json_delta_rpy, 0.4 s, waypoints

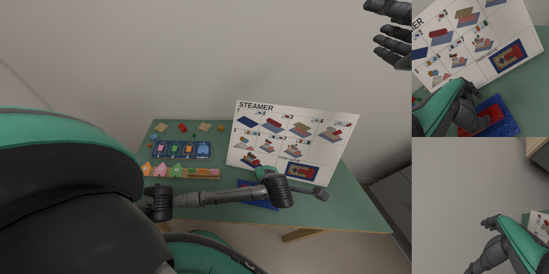R 553 -37 534, 58 80 15, 80 -53 -28, 96, tips 15 -12 123, 21 106 124, 4 106 125, -13 107 122, -28 104 102. L 405 -12 51, 3 -10 -99, -94 -35 1, 26, tips 15 -18 124, 15 -75 125, 7 -44 74, -10 -40 66, -22 -38 59. Base. Head 34 44. Camera 97 46 578, 55 40 -73, 56 -83 -4

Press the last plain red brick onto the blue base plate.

{"right": {"position": {"x": -0.1, "y": 0.1, "z": -0.3}}, "left": {"position": {"x": 7.8, "y": 3.2, "z": -12.8}, "rotation": {"roll": 2.2, "pitch": 1.1, "yaw": 0.0}, "thumb": {"thumb_x": 0.2, "thumb_y": 0.6, "thumb_z": 0.0}, "index": {"index_x": 0.0, "index_y": -0.2, "index_z": 0.0}, "middle": {"middle_x": 0.0, "middle_y": 0.0, "middle_z": 0.1}, "ring": {"ring_x": -0.1, "ring_y": 0.0, "ring_z": 0.2}, "little": {"little_x": 0.2, "little_y": 0.0, "little_z": 0.0}}, "base": {"forward": -0.1, "left": 0.0, "turn_left": 0.0}}
